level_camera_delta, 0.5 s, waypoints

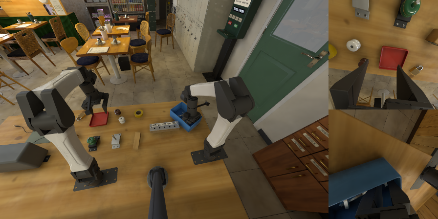R 207 619 401, 8 94 -32, 63 -30 -72, 16. L -396 526 408, -3 100 2, -99 -3 -13, 75. Camera 641, 0 77 64, 100 0 0

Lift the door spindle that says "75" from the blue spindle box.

R500502500500500500484
